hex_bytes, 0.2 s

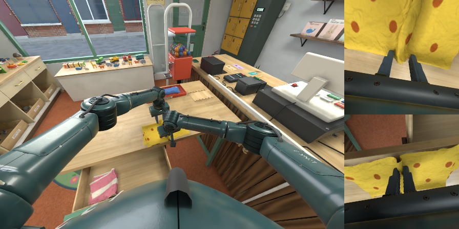R -28 539 394, -13 94 33, -91 1 -41, 8. L -74 537 501, 0 100 2, -92 0 -39, 33. Base. Head 2 44. Camera 1367, 0 69 72, 100 0 0

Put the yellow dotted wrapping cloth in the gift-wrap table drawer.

800800800800800800F66800800800800800800C51800800800800800
